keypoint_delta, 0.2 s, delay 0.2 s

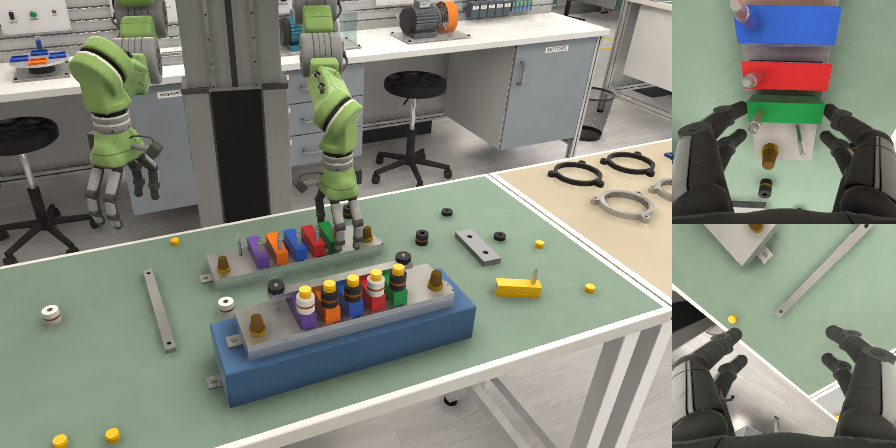R -376 515 912, -2 100 0, -33 0 -94, 93, tips 18 -55 146, 18 55 146, -18 54 146, -18 -54 147. L 5 629 1005, 1 100 0, -36 0 93, 82, tips 18 51 147, 18 -47 147, -18 -54 147, -18 54 147. Base. Camera 680, 0 52 85, 100 0 0

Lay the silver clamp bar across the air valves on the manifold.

R500500500499500496502500504t500500500i500500500m500500500r500500500 L500500500493500518506500483t500509499i500492500m500500500r500500500 B500500500
